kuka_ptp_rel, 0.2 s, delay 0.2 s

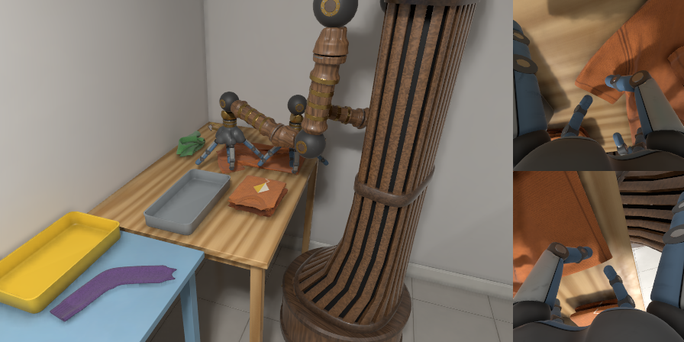R joints -21 -12 -27 114 -6 -103 -88, 306 54 832, 0 0 -100, -69 73 0, 38, tips 0 -29 179, 146 0 158, 0 28 179, -146 0 157. L joints 16 0 -19 104 0 -104 143, 534 212 833, 0 0 -100, 76 -65 0, 42, tips 0 31 179, 144 0 160, 0 -31 179, -146 0 158. Torso joints 529. Base. Camera -483 1291 1580, 55 -69 -47, -77 -63 2

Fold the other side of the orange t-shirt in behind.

R: PTP_REL {A1 -0.03, A2 -0.06, A3 0.01, A4 -0.46, A5 -0.02, A6 0.51, A7 0.06}
L: PTP_REL {A1 -0.05, A2 -0.02, A3 0.01, A4 -0.69, A5 -0.01, A6 0.71, A7 0.04}
L: GRIP(42.4)
